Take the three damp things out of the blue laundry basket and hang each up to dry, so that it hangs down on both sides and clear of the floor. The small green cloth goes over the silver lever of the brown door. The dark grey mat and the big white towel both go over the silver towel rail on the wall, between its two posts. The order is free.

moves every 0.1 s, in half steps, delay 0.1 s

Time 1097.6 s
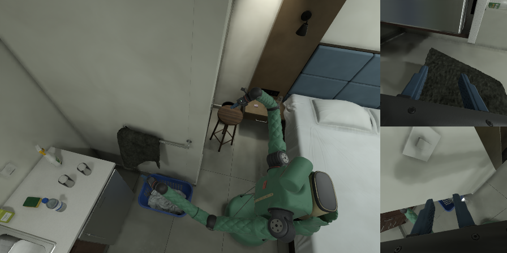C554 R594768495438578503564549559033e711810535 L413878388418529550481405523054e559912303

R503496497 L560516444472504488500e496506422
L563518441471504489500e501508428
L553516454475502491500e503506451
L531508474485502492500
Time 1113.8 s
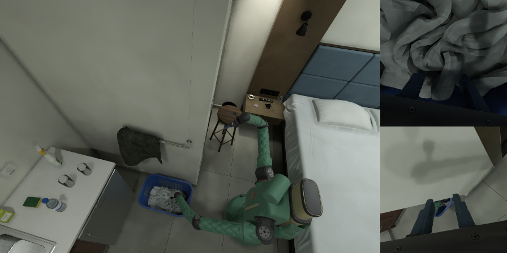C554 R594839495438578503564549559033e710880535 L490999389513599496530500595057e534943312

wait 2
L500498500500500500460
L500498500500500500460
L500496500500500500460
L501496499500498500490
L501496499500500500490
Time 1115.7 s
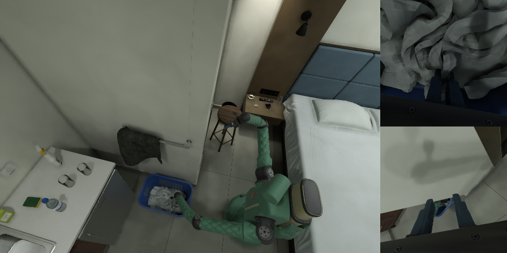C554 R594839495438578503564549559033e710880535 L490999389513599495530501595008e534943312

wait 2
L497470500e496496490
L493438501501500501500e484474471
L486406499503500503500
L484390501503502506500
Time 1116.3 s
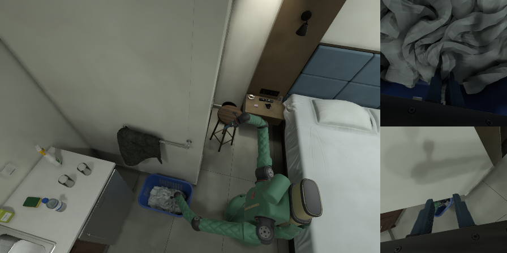C554 R594839495438578503564549559033e710880535 L489999389512599496530500595008e530936306

L483384499
L484384501503502503500
L484384501503502503500
L483384499501502504500
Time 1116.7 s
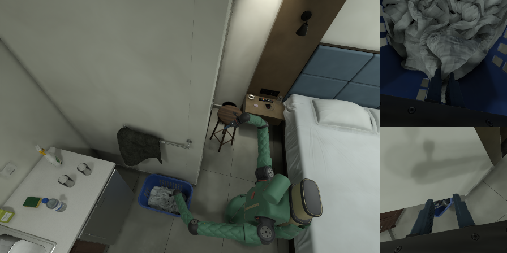C554 R594839495438578503564549559033e711881535 L486999390508600497531500595008e523917298

L484384501501500504500e485424481
L484384501503500503500e488426484
L484380501504502504500e489432480
L486382499503502506500e494436476
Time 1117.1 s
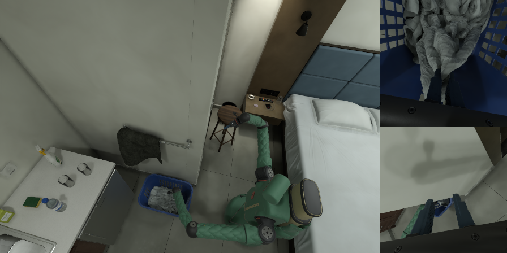C554 R594839495438578503564549559033e711880535 L482999390505600499532500595008e520899292

L486386499501502504500e496438481
L486384499501502504500e499436482
L485382498504502507500e501436475
L484384501507502510500e502438476
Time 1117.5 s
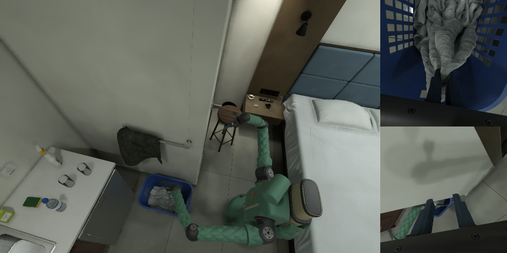C554 R594839495438578503564549559033e711881535 L479999390500600500533500594008e520883285

L483386499508502514500e505436473
L484384501511504517500e507436472
L483378499512504519500e510434466
L485382498512504519500e511440468
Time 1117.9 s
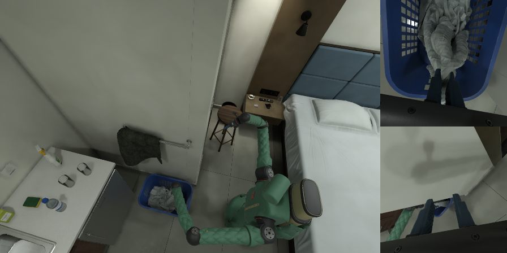C554 R594839495438578503564549559033e711881535 L475978390489599507535498594008e522868277

L486380499511504520500e514440468
L486384499511504520500e514448471
L486382499511504520500e517446471
L485382498512504519500e518448472
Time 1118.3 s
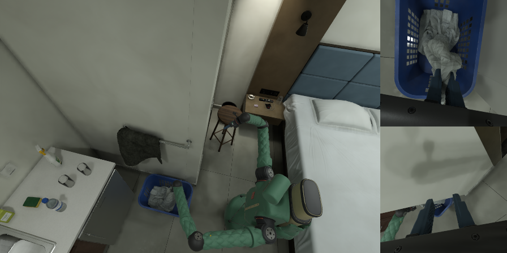C554 R594839495438578503564549559033e711881535 L472953390475596514538496593008e525854269

L486378499512504519500e519450471
L486382499512504519500e518456475
L486380499511504520500e519458477
L485376498512504522500e519460477
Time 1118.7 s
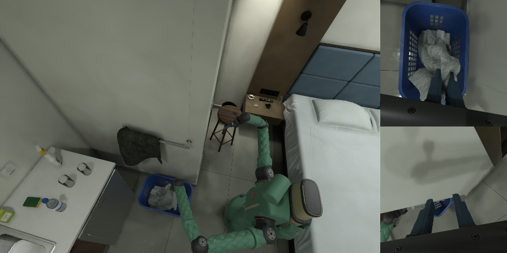C554 R594839495438578503564549559033e711881535 L469928390463590523541494591008e530842262

L487382498512504522500e519464477
L486378499513504520500e519464479
L486376499512504519500e521466481
L487380498511504520500e519468482
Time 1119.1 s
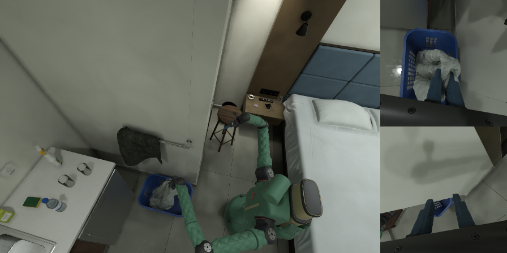C554 R594839495438578503564549559033e711881535 L465903390451581531544492589008e536833255

L490380498512504522500e519470485
L493376498512504522500e520470484
L497380497511504520500e519474485
L499380499512504519500e517474486
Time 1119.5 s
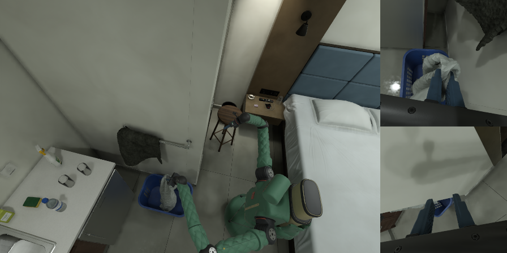C554 R594839495438578503564549559033e711881535 L463878390440571538547493588008e541825250

L499376499513506520500e519474488
L500378497512506522500e517476489
L502378496512504522500e519476491
L503376497512504522500e516478494
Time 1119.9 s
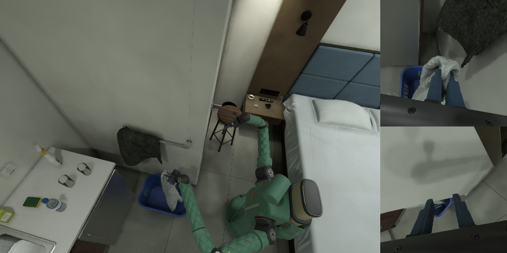C554 R594839495438578503564549559033e711881535 L463853390433558546551492585008e546818246

L503378497511504520500e514480495
L503380497511504520500e514480498
L504378496512504522500e514482501
L504376496512504522500e513482502
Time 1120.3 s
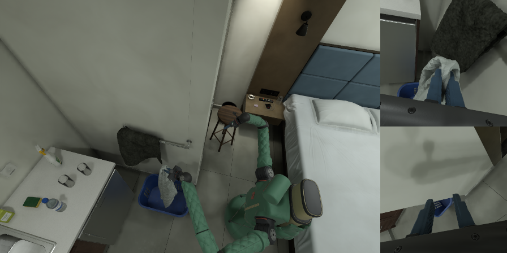C554 R594839495438578503564549559033e711881535 L463827390427544551555494584008e551813244

L504378496513504520500e511482503
L504374496513504520500e511482506
L504376496512504522500e508484509
L506378497512504522500e508484512
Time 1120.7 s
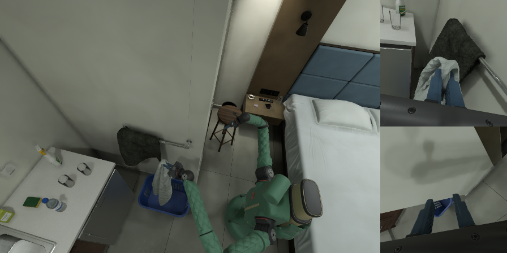C554 R594839495438578503564549559033e711881535 L464802390423529556557494582008e554808244

L504378496512504522500e507486513
L506378495512504522500e506486516
L505374493512504522500e506484519
L505378493512504522500e503486521
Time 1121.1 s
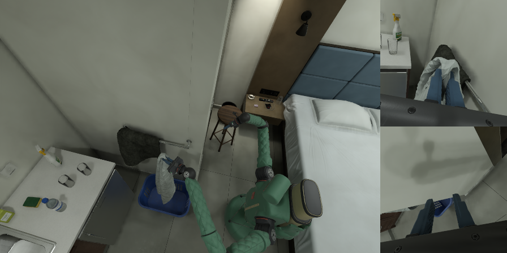C554 R594839495438578503564549559033e711881535 L464776390421513560560497580008e558804246

L506376495512504522500e502486526
L507380496512504522500e502486528
L506396495511504517500e500488527
L503420494508502514500e498494524
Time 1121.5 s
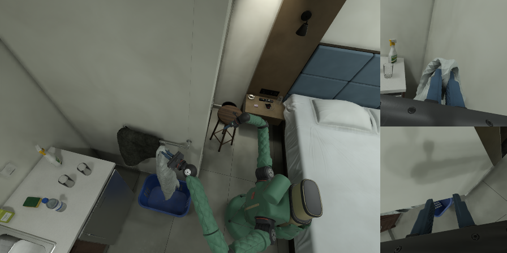C554 R594839495438578503564549559033e711881535 L465751389422497563563499578008e560800249

L503454494505502509500e495498518
L503484497
hold
hold
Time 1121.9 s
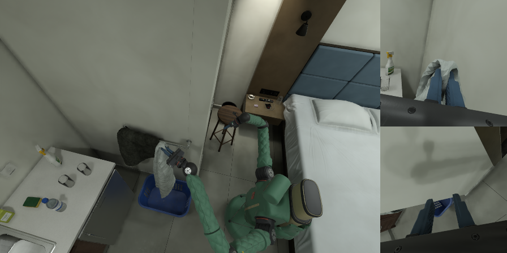C554 R594839495438578503564549559033e711881535 L465744389423492563563500577008e560799251

hold
hold
L504494496
hold
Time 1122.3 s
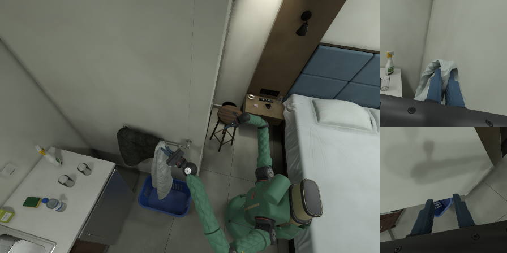C554 R594839495438578503564549559033e711881535 L465744389423492563563500577008e560799251

L503496494
hold
hold
hold
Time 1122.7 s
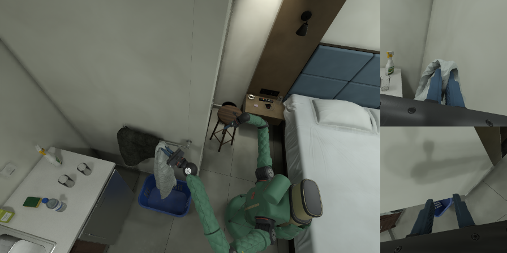C554 R594839495438578503564549559033e711881535 L465744388423492563563500577008e560799250

hold
hold
hold
hold
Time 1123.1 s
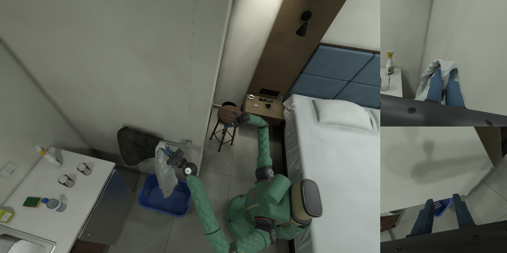C554 R594839495438578503564549559033e711881535 L465744389423492563563500577008e560799250

hold
hold
hold
hold
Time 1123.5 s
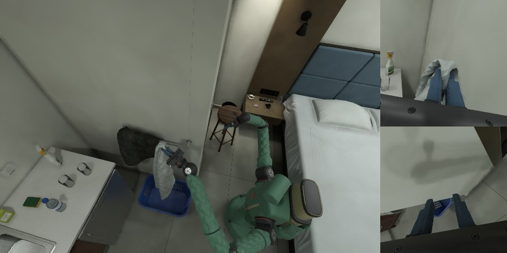C554 R594839495438578503564549559033e711881535 L465744389423492563563500577008e560799250

hold
hold
hold
hold
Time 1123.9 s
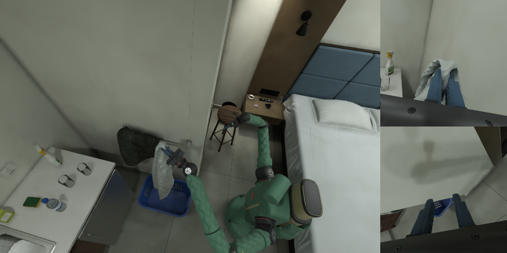C554 R594839495438578503564549559033e711881535 L465744389423492563563500577008e560799250

hold
hold
hold
hold
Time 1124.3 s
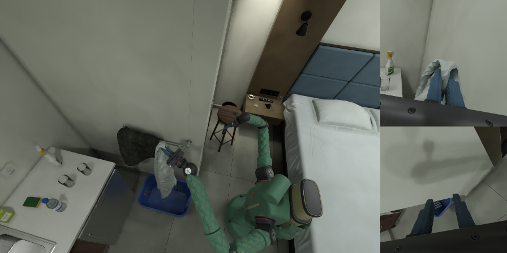C554 R594839495438578503564549559033e711881535 L465744389423492563563500577008e560799250

hold
hold
hold
hold
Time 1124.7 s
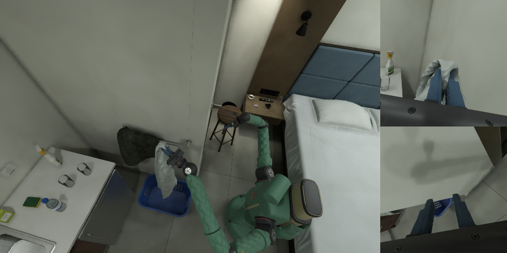C554 R594839495438578503564549559033e711881535 L465744389423492563563500577008e560799250

hold
hold
hold
hold
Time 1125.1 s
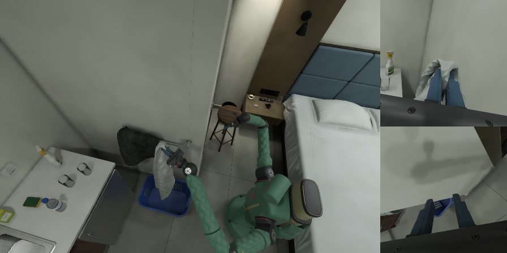C554 R594839495438578503564549559033e711881535 L465744389423492563563500577008e560799250

hold
hold
hold
hold
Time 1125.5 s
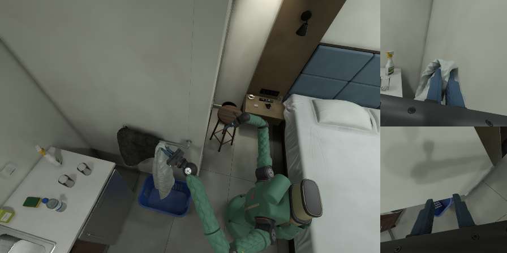C554 R594839495438578503564549559033e711881535 L465744389423492563563500577008e560799250

hold
hold
hold
hold
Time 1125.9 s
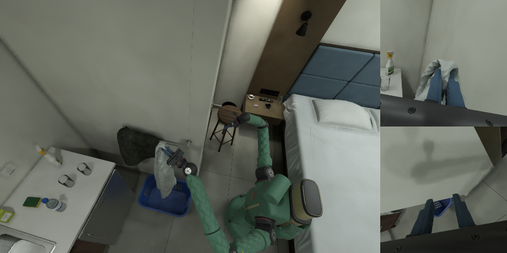C554 R594839495438578503564549559033e711881535 L465744389423492563563500577008e560799250

hold
hold
hold
hold
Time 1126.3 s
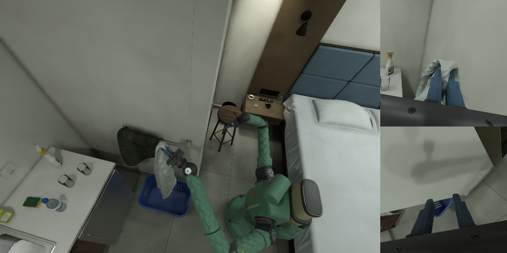C554 R594839495438578503564549559033e711881535 L465744389423492563563500577008e560799250

hold
hold
hold
hold
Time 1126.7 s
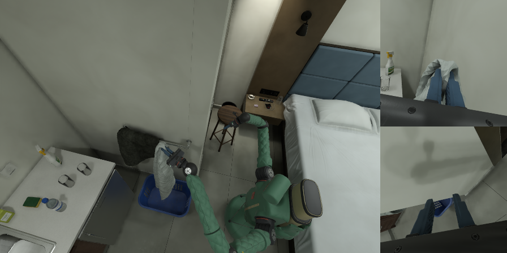C554 R594839495438578503564549559033e711881535 L465744389423492563563500577008e560799250

hold
hold
hold
hold
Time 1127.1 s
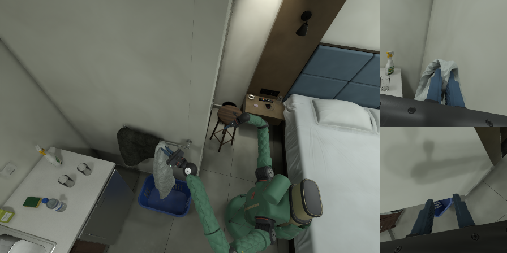C554 R594839495438578503564549559033e711881535 L465744389423492563563500577008e560799250

hold
hold
hold
hold
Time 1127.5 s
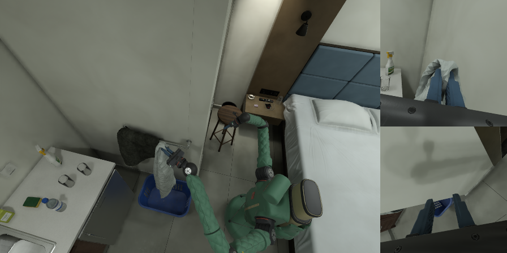C554 R594839495438578503564549559033e711881535 L465744389423492563563500577008e560799250

hold
hold
hold
hold
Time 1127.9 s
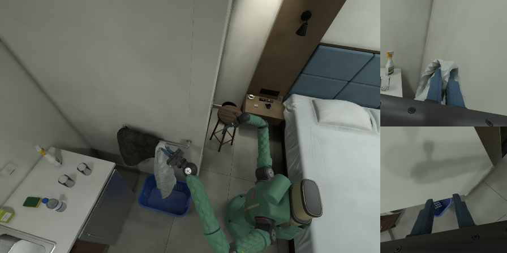C554 R594839495438578503564549559033e711881535 L465744389423492563563500577008e560799250

hold
hold
hold
hold
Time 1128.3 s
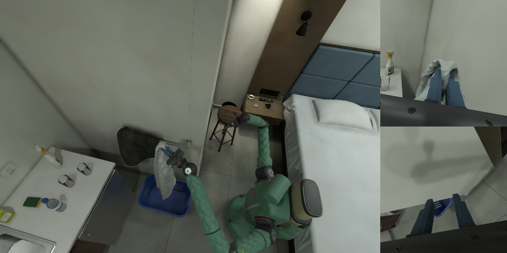C554 R594839495438578503564549559033e711881535 L465744389423492563563500577008e560799250

hold
hold
hold
hold
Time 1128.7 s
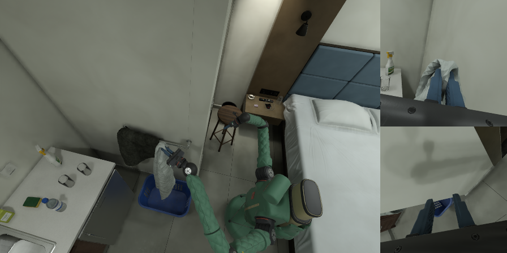C554 R594839495438578503564549559033e711881535 L465744389423492563563500577008e560799250

hold
hold
hold
hold
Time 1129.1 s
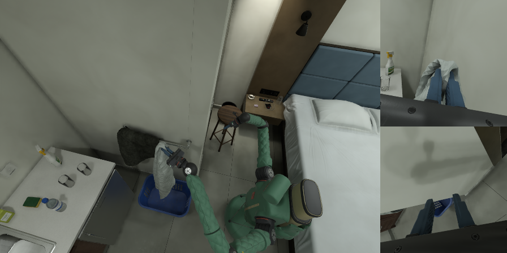C554 R594839495438578503564549559033e711881535 L465744389423492563563500577008e560799250

hold
hold
hold
hold
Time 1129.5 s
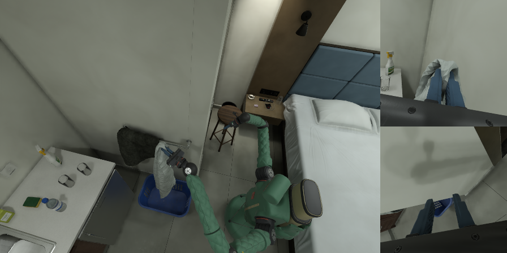C554 R594839495438578503564549559033e711881535 L465744389423492563563500577008e560799250

hold
hold
hold
hold
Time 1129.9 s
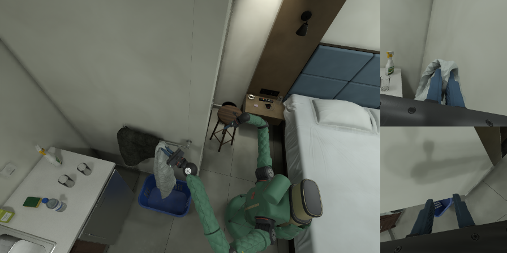C554 R594839495438578503564549559033e711881535 L465744389423492563563500577008e560799250

hold
L503494497
R500490497e497494500 L503488497e493498510
R500484497e497488500 L503482497e493490510
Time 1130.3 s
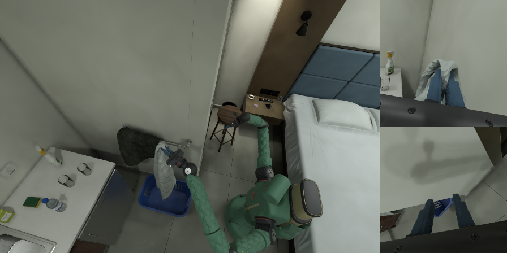C554 R594839495438578503564549559033e711880535 L465744389423492563563500577008e560799250

R503476497e500480500 L502476496e491484508
R503472497e500476500 L503470494e491480508
R503464497e500468500 L504464496e493472510
R502458496e499462501 L503458497501500504500e493466510
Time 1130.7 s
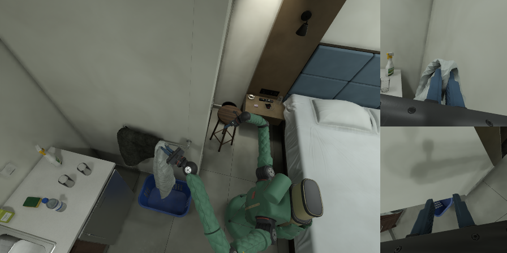C554 R594834495438578503564549559033e711875535 L466739388423492563563500577008e560793250

R503450497e497458500 L501452499e492462512
R501450499e493456501 L503448497e494462514
R501446499e491456503 L503446497e492462515
R500452497e493458501 L503448494e492462512
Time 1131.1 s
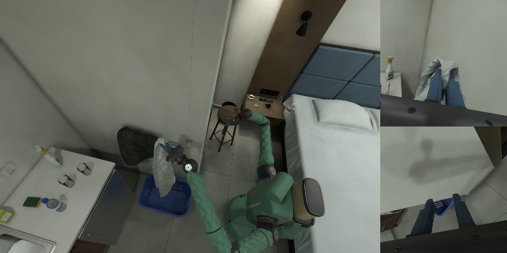C554 R594824495438578503564549559033e710865535 L466729389423491563563500577008e560784251

R500456497e497460500 L502454496e491462511
R502458496e500460500 L502458496e493464510
R503456497e500460500 L502456496e491464511
R503454497e497460500 L503454494e491464511
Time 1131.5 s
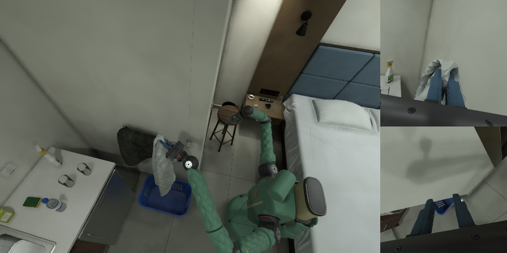C554 R594815495438578503564549559033e710857535 L465720389423491563563500577008e560775251

R500458497e499460501 L504454496e491462511
R502458496e499460501 L503456497e491464511
R503452497e497458500 L502452496e491462514
R503452497e497458500 L502454496e492462512
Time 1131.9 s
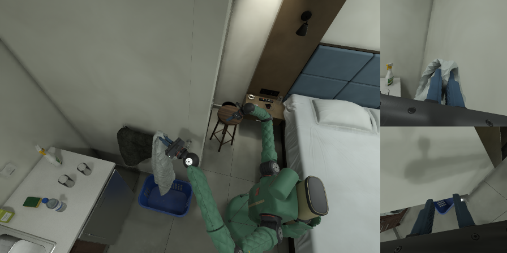C554 R594806495438578503564549559033e709848535 L465711389423491563563500577008e560766251

R503456497e499460501 L502456496e492464512
R500458497e497462500 L503456497e492464512
R500458497e497462500 L503456497e492464512
R502462496e500464500 L504460496e491466511
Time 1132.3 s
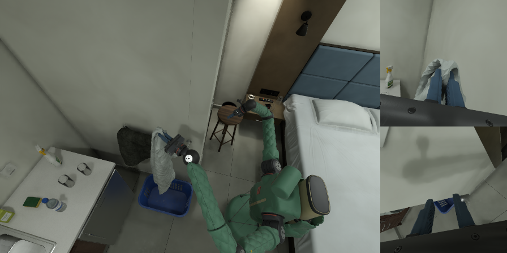C554 R594798495438578503564549559033e709839535 L465702389423491563563500577008e561758251

R503458497e500462500 L503458494e491466511
R503456497e497462500 L503456494e490466512
R503456497e496462501 L503456497e491466514
R500460497e499462501 L503458497e490466512
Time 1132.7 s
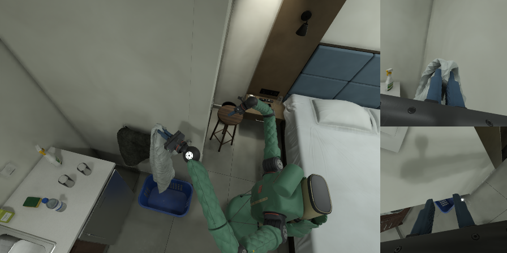C554 R594789495438578503564549559033e709831535 L465694389423491563563500577008e560750251

R502460496e500460500 L503458497e491464511
R502456496e497460500 L503454494e492462512
R503456497e497460500 L503456494e491464514
R503460497e499464501 L503458494e490468512
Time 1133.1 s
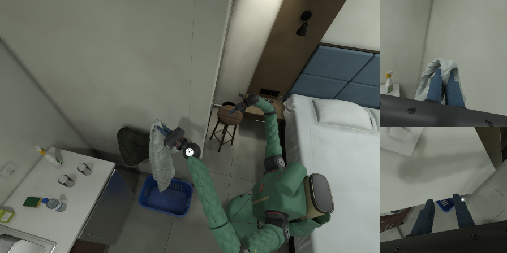C554 R594781495438578503564549559033e710823535 L466685389423491563563500577008e561741250

R503458497e497462500 L502458496e491466514
R500458497e496462501 L503456497e491464514
R502456496e497460500 L503458497e491464514
R502460496e499460501 L503458497e490466512
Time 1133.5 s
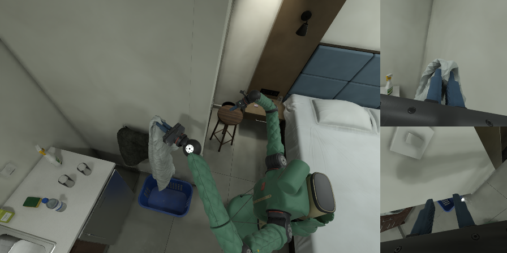C554 R594773495438578503564549559033e710814535 L465677389423491563563500577008e560733251

R504454496e499460501 L503456494e491464514
R503458497e497462500 L503456494e491464514
R503456497e497462500 L504456496e491466514
R500458497e496460501 L503454497e490464515
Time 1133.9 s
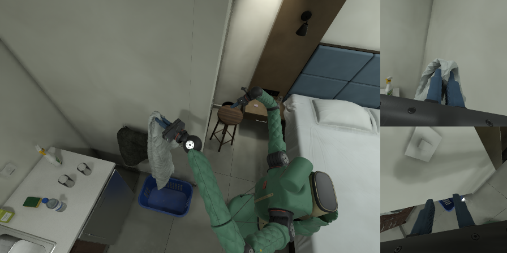C554 R594764495438578503564549559033e710806535 L465669389423491563563500578008e560725250

R502456496e497460500 L503456497e491464514
R502458496e497460500 L502458496e491464514
R503456497e497462500 L503456494e491466514
R503460497e497464500 L503458494e491466514
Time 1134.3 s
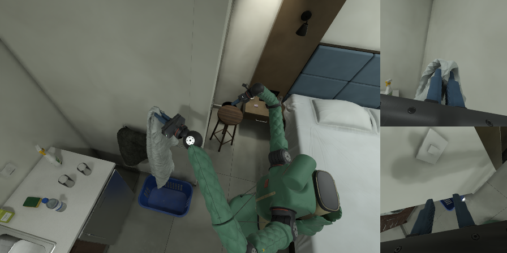C554 R594756495438578503564549559033e710797535 L465661389423491563563500578008e561716250

R503460497e499464501 L504460496e490466512
R502458496e497460500 L503458497e488464514
R502454496e497456500 L502452496e490462515
R502454496e499458501 L503454494e491462514
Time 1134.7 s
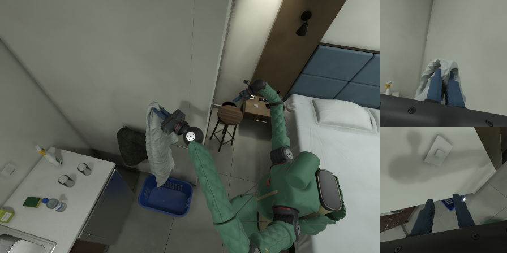C554 R594748495438578503564549559033e710789535 L465652389423491563563500577008e560707250

R503462497e500462500 L504462496e491466511
R503468497e504466499 L504466496e490468510
R503474497e503474500 L503474497e488476511
R502482496e499484501 L503482494e490488512
